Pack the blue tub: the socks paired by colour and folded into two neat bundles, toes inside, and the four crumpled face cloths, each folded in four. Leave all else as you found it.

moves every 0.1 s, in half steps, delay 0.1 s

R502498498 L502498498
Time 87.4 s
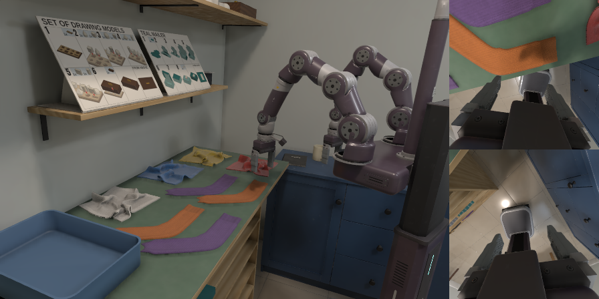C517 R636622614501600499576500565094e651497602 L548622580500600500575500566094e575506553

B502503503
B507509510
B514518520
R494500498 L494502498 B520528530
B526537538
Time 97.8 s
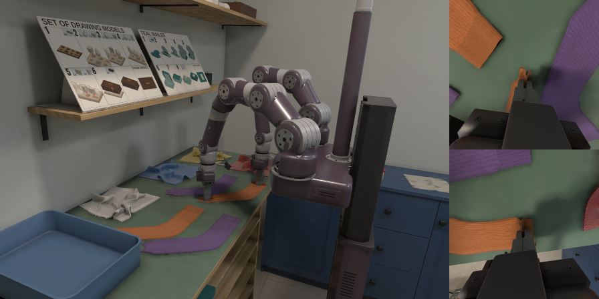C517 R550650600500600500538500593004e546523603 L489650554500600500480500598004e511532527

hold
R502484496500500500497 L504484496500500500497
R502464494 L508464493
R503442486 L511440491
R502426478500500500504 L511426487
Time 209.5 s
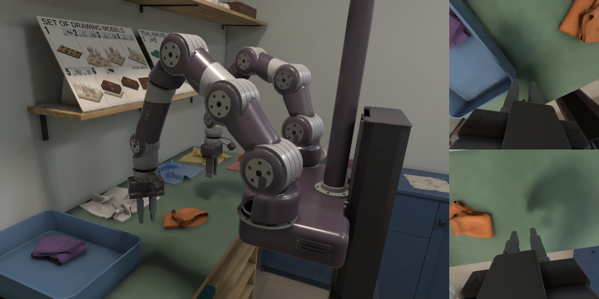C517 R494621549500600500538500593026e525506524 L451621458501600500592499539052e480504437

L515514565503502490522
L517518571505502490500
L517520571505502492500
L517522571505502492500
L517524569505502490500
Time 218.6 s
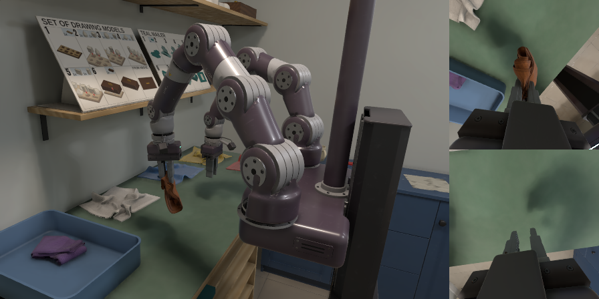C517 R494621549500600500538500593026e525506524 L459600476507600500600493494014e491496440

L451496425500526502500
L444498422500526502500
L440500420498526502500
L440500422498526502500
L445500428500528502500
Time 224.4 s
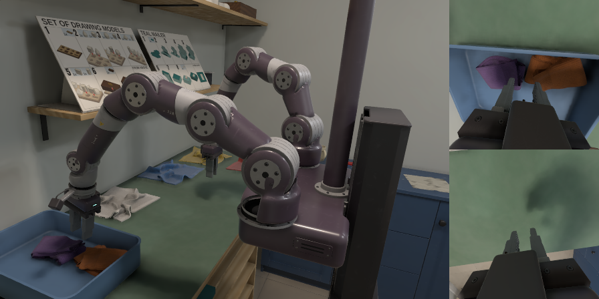C517 R494621549500600500538500593026e525506524 L406627448486599507586515452041e462520426

L539458483495488492500
L533470486496490494500
L519484491
hold
hold
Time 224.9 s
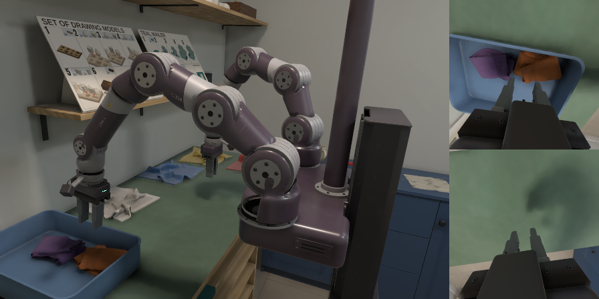C517 R494621549500600500538500593026e525506524 L414619444491600503591510459041e466513426

hold
hold
B500495500
B501483501
B502468502
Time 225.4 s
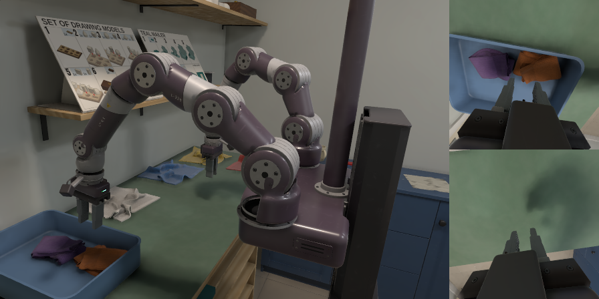C517 R494621550500600500538500593026e526506527 L414619445491600504591509459041e467513428

B503457502
B503453502
L504496506500500500500 B503458502
B502470502
B501486501
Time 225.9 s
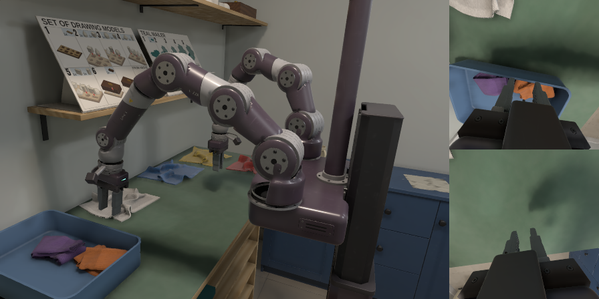C517 R501622573499600499537501593026e532506547 L422618468491600503591509460041e474513448

hold
hold
hold
R505502508500500500500
R505502508
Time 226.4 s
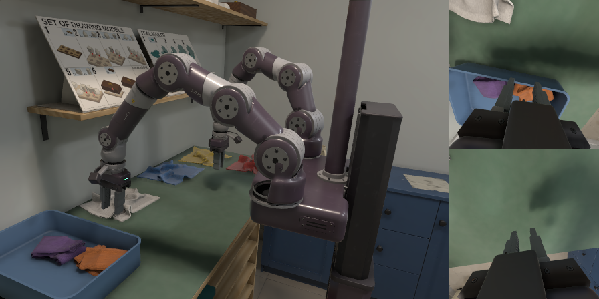C517 R501621572500600500537500593026e532506548 L421619466491600504591509460041e474513449

hold
hold
hold
hold
R492500495500492500506 L504498504500500500494
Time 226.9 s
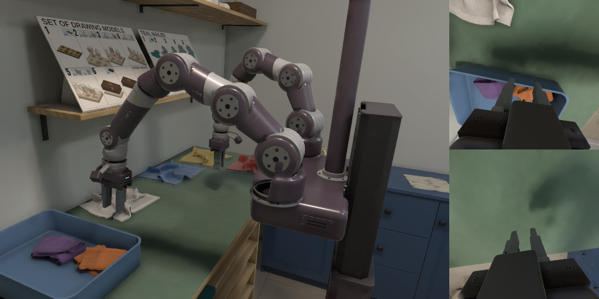C517 R501621573500600500537500593026e532506548 L422619467491600503591509460041e474513449

R479502489502484500500 L505500510
R467504482502476500500 L505502516500502502500
R456504477502468500500 L505504520
R450506475504464502500 L506506524502504500500
R450508475504464502500 L506508524502504500500
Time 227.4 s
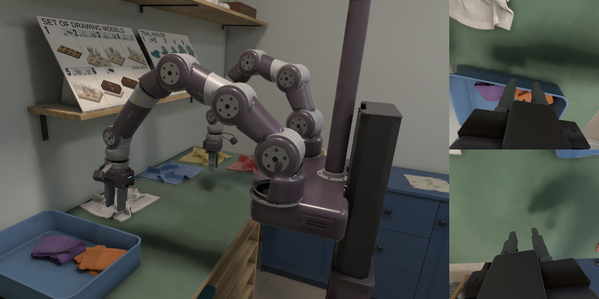C517 R492623569500600502516498599032e526509545 L423620472491600504591510459035e475514452

R452508477502464500500 L504510526500502502497
R452510479502466500500 L504512526500502502500
R450512479504466502500 L502512526
R450512477504464502500 L500514526502502502500
R450512477502464502500 L500514526502504502500
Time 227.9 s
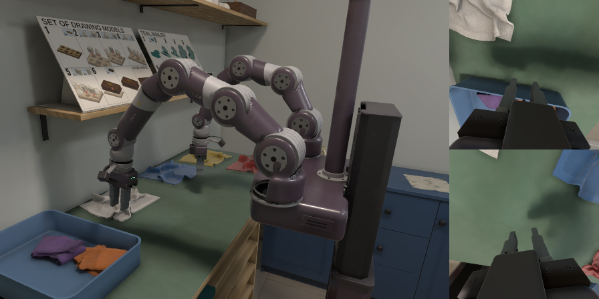C517 R478626563499600505483495598032e518515541 L423623479490599504590511457032e474518456

R450514477502466502500 L500514528
R450514479502466502500 L502516530500502500500
R450516479502466502500 L500516530500502502500
R448516480502464502500 L498518530502504502500
R448516480502464502500 L496520530
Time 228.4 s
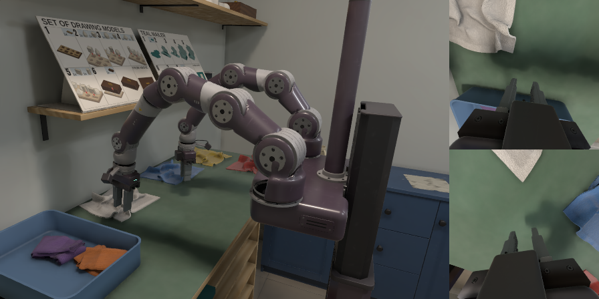C517 R464631558497600506451493587032e510523537 L422628487489599505588512455032e474524461

R448518480502466502500 L494522530500504500500
R449522482502466504500 L492526535
R449524482502466504500 L490530535500502500500
R447524482502466502500 L488530535
R447526482502464502500 L489530537502504502500
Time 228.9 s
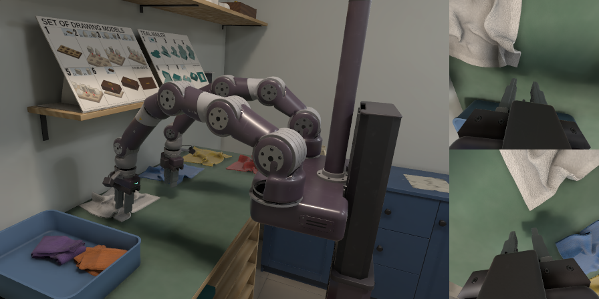C517 R449637552494600506425491566032e502535534 L420636497490599505587511452032e472536467

R449526484500466504500 L489532537
R459522485500472504500 L490528531500502500500
R471516490500480502500 L493520521500502500500
R488506495500490502500 L497508510
L500500502
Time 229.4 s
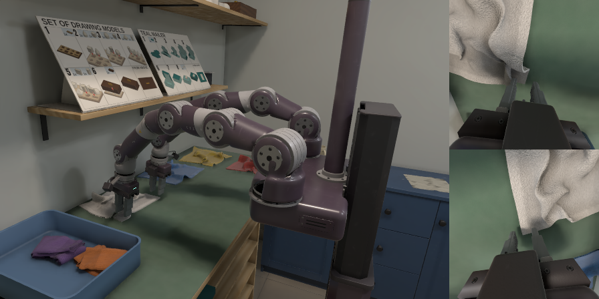C517 R437643549491600504411490544032e498546533 L417643505490599506586511450032e471547470

hold
hold
R502500500
hold
R502502500 L504502502
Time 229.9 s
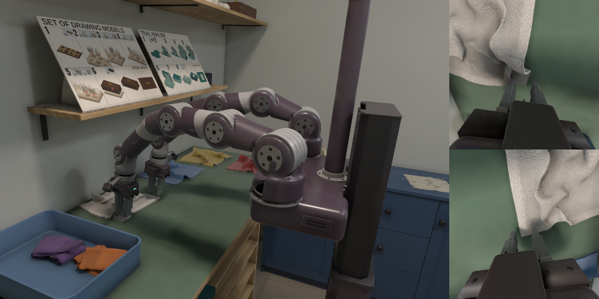C517 R437643549491599504411490544032e498546533 L416643505490599506586512450032e471547470

R504508502 L504508504498502498500
R504514504500500498500 L504514504498502496500
R504518504500500496500 L504518504498502496500
R504522502 L502520502498502496500
R502520500498500498500 L502520500
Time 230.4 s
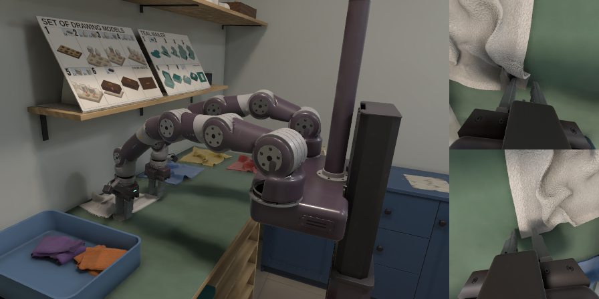C517 R438647550493600504411492544032e498551533 L417647506493600504585508449032e471555471

R502516498 L504516498500500498500
R502510498 L504510498
R502504498 L504508498
R502502500
hold
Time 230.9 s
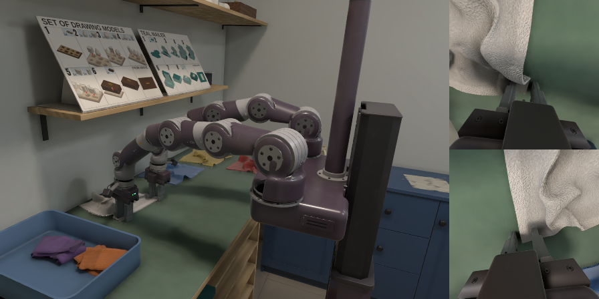C517 R438650550493600503410492544032e497555534 L417650506493600504585508449031e471558471

hold
R502502500500500498496 L504508498498500498496
hold
R502502500500500500496 L506508496500500498496
hold
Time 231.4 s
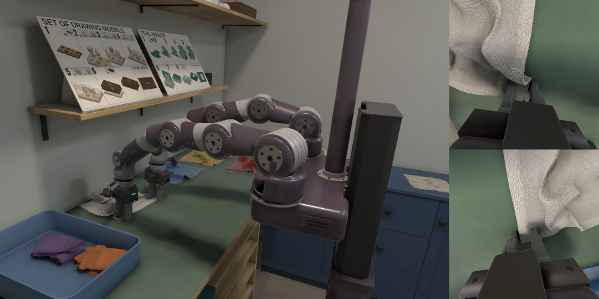C517 R437651550493600503411493544025e497555534 L416650507493600504585508449025e471559471

R504502498500500500496 L508508495498500496496
hold
R504502498500500498496 L508508495498500498496
L508508495
R504502498500500498496 L508506495500500498496
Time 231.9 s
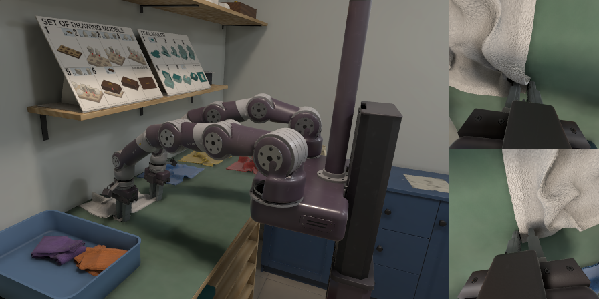C517 R437650550493600504411492544019e497555533 L416650507493600504585508449019e471559471

hold
R504502500500500500496 L508506495500500498496
hold
R502502500500500500496 L506506496498500498496
hold
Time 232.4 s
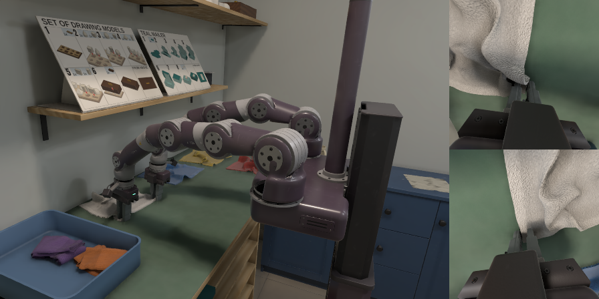C517 R437650550493600503411493544013e497555533 L416650507493600504585508449014e471559471

R502502500500500500496 L506506496500500498496
hold
L506508498498500498506
R500504502500500500497 L504508498
L504508498500500498506
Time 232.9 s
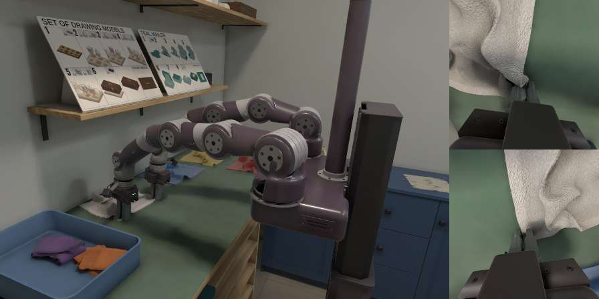C517 R438650549494600503410493544009e497555533 L416650507494600504585507449013e471560471

R498504502
L502508498
R498504502500500500497
hold
L500508500
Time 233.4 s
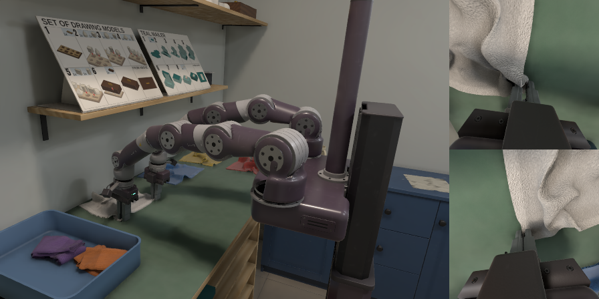C517 R437650550494600503410493544006e497556534 L416650507494600504585507449013e471561471

hold
R498506502
L498508500
R498506504
L498508500500500500506
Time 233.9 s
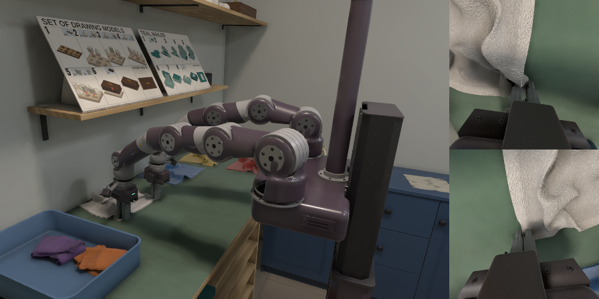C517 R437650550494600503410493544006e497556534 L416650507495600504585507449012e471562471

R498506502
hold
hold
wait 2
R500504502500500500497 L500506500500500502492
L502504500
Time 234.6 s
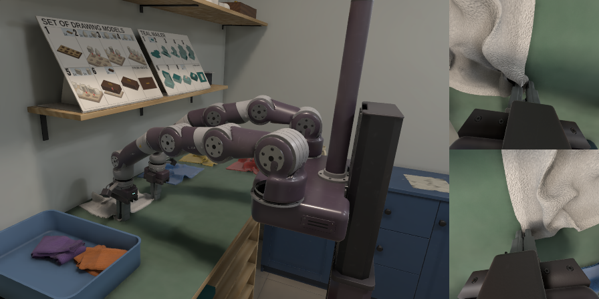C517 R436650550493600503411493544004e497556534 L416650507494600504585507448008e471562471

R504506502
L502506500
R506506502500500498497
L502506500500500500497
hold
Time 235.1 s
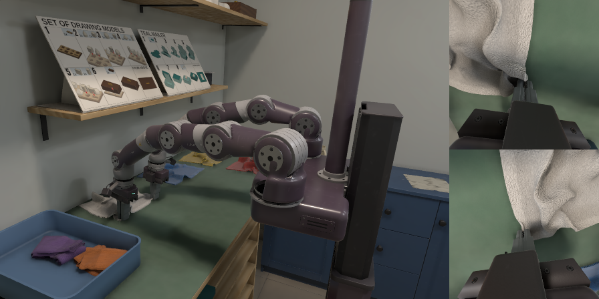C517 R436649550493600503411493544003e497556534 L416649507494600504585507448006e471560471

hold
L502506500
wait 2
R508500501502500502500 L504500500500500502500
R510494501502500504500 L506494498502498504500
R510484499504498506500 L508486497505496508500
R508474499505498510500 L512478495505496510500
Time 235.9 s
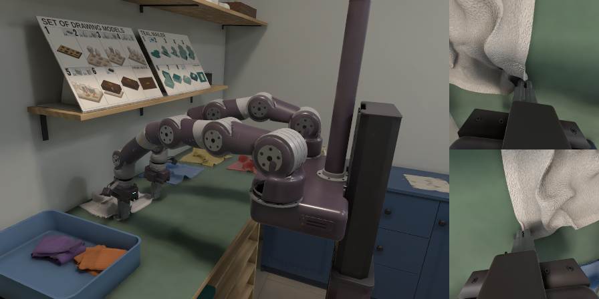C517 R437648550490599505411489543003e498551533 L416648507491599505586511450003e471553471

R508468497505498512500 L514470493507496512497
R508468497505498510500 L512468493507496512500
R506474500505500508500 L510474495505496508500
R504482500504500506500 L506484498502498504500
L502492498502498502500
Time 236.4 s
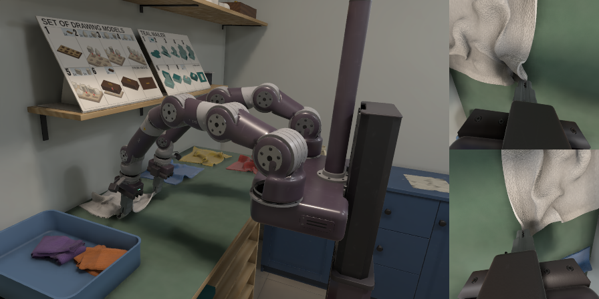C517 R438641550482598509411480542003e500540532 L419642505482598509586520453003e473540470

R500496500500500502500
hold
hold
R508488499 L508488497500498502500
R512478499502498502500 L512476493500496502500
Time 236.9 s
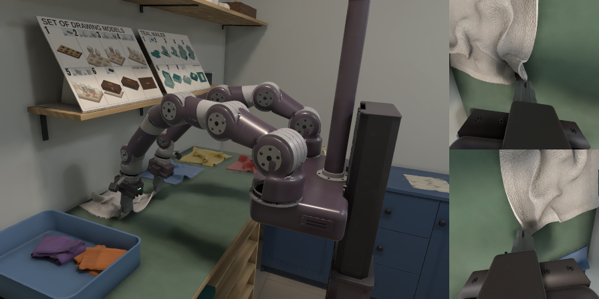C517 R438640550481598509412479542003e501538532 L419641505482598510587521455003e473538470

R520466499502496502500 L517464491500494502500
R524456498500496502500 L523456488500492502500
R526452500500496502500 L525454488502490502500
R524454500502496502500 L525454488502490502500
R526456498502496502500 L525454488500494502500
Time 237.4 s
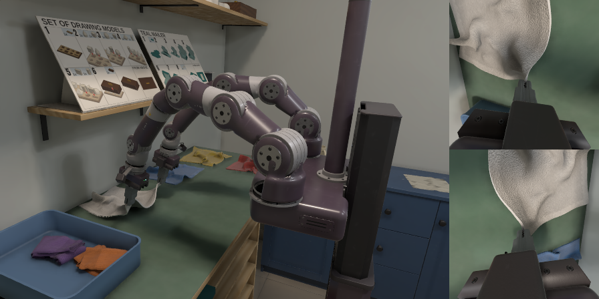C517 R444629550478597509411476538003e506526532 L424629503479597510589524461003e478525468

R526454498 L525456488500496502500
R528454498500498500500 L527456490500496500500
R530456496 L528456492
R530456496500500498500 L528456492
R530456496 L529456492498500498500
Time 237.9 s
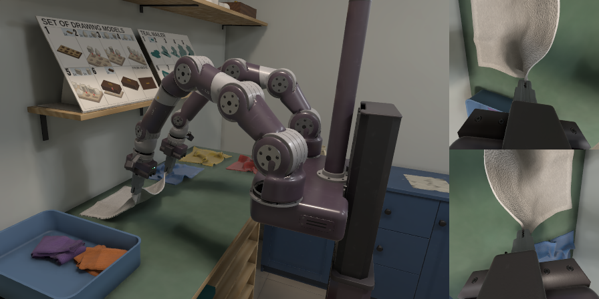C517 R452617550478597509410476537003e514514531 L431618500478597509590524464003e484512466

R532456496 L530456494
R532458496498500498500 L530456494500500498500
R532458496 L531458492
R532456494 L531458492
R532456494 L529458492
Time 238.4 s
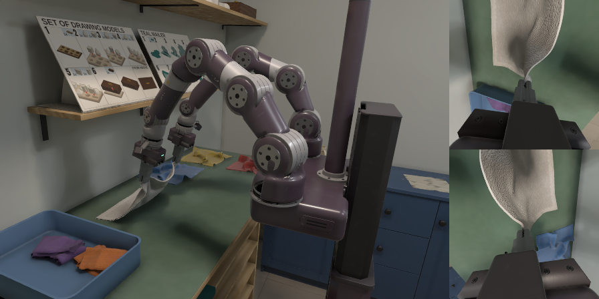C517 R460606549478597508410477537003e522503529 L439606498479597509590523463003e492502462

R532456496500500498500 L529456492498500498500
R532458496 L532456494
R532458496 L532458494500500498500
R532458494 L531458492
R532458494500500498500 L531458492
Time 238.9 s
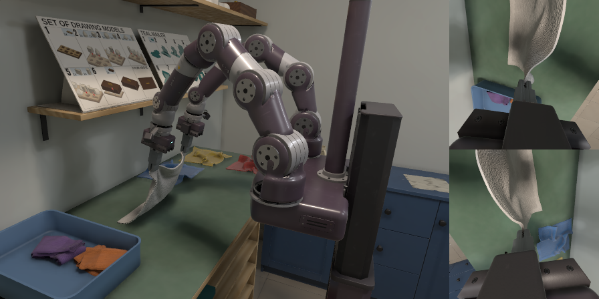C517 R468594548479597508410477537003e532495527 L447594497480598508590522463003e500493458

R532456494 L531458492
R532456494 L531458492
R534458494500500498500 L532458494500500498500
R532460494 L530460494
R526468496 L526468494
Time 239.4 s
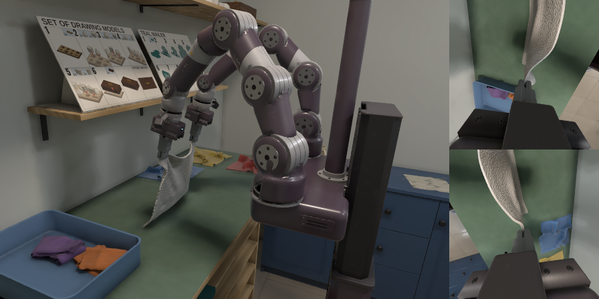C517 R477583546480598508410478537003e543488524 L456583495480598508590522463003e509486453

R520476497 L520476495
R510486497 L510486497
hold
hold
hold
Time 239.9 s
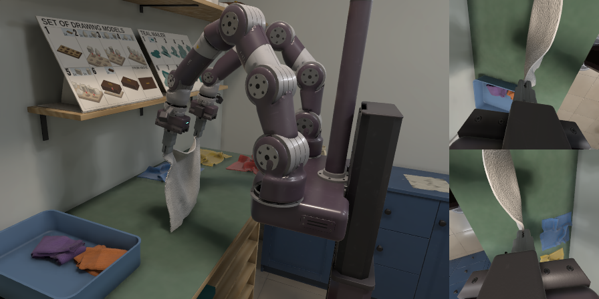C517 R479580546481598508410479537003e546486523 L458580495481598508590521463003e512485451

hold
hold
hold
hold
hold
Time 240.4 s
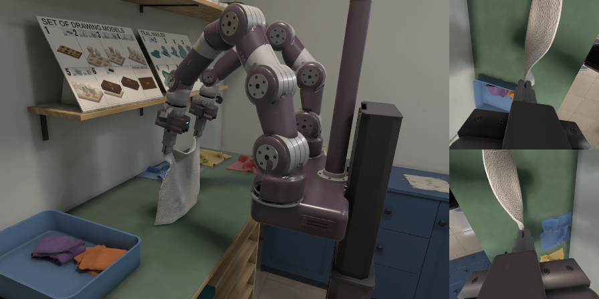C517 R479580546480598508410479537003e546486523 L458580495480598508590521463003e512485451

hold
hold
hold
hold
hold
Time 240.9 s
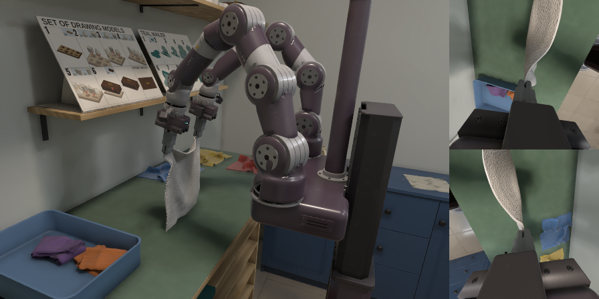C517 R479580546481598508410479537003e546486523 L458580495480598508590521463003e512485451

hold
hold
hold
hold
hold
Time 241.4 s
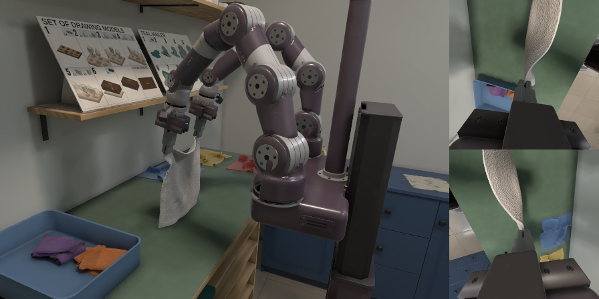C517 R479580546481598508410479537003e546486523 L458580495480598508590521463003e512485451

hold
hold
hold
hold
hold
